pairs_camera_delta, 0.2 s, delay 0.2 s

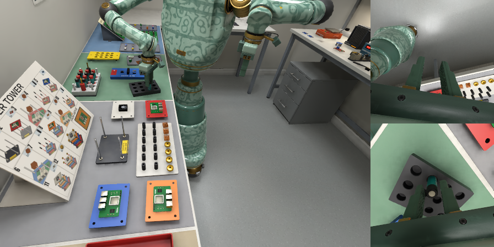R -193 -217 1091, -9 75 66, -37 59 -72, 28. L 236 -212 832, -9 75 66, -36 59 -72, 28. Base. Camera 1488, 9 -75 -65

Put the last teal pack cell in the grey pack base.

R: position x=+0 y=-2 z=-2 grip=-19 | L: position x=+0 y=+0 z=+0 | base forward=+0 left=+0 turn_left=+0.0
